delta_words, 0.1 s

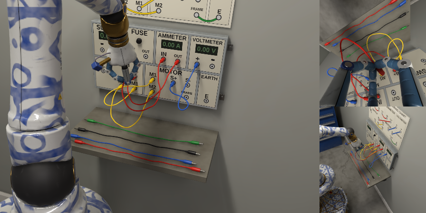R -86 391 890, 12 95 28, -27 -24 93, 1, tips 0 -2 132, 12 7 133, -9 6 133. Base. Camera 1456, 2 47 88, 100 -5 0

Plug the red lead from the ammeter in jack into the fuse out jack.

R right 16 up 2 away 45 tipaway 6 cw 4 tipleft 2 close 1t500502498i495497497m505497497 B500500500
